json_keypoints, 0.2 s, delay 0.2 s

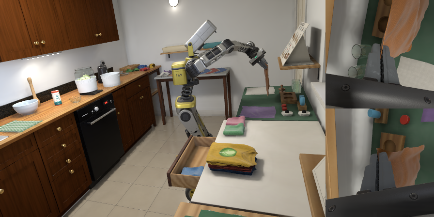R 600 20 1099, 59 -35 -73, -80 -12 -59, 2. L 654 224 1095, 49 -44 -75, -76 19 -62, 2. Base. Camera 104 -1982 1501, -17 94 -31, 98 13 -14
{"right": {"points": [529.9, 62.4, 1186.3, 609.2, 21.3, 1105.4, 591.6, 18.6, 1092.5]}, "left": {"points": [594.5, 276.8, 1184.6, 645.4, 225.6, 1088.1, 662.0, 221.5, 1101.5]}, "base": [0.0, 0.0, 0.000]}

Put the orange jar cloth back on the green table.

{"right": {"points": [561.1, 54.3, 1142.8, 650.7, 9.4, 1075.7, 633.0, 5.8, 1059.0]}, "left": {"points": [623.4, 270.4, 1139.2, 688.0, 216.5, 1053.1, 701.4, 213.1, 1067.5]}, "base": [0.0, -0.1, 0.000]}
